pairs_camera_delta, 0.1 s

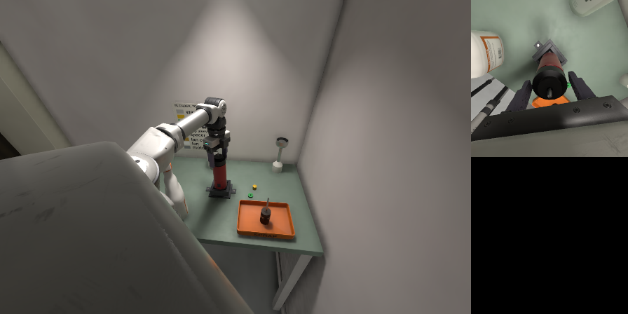R -72 12 672, -1 82 57, 57 -46 67, 72. Base. Head 46 35. Camera 1478, 0 -82 -57

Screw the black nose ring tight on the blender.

position x=+0 y=+0 z=+0 rotation rx=+0.0 ry=-23.3 rz=-16.0
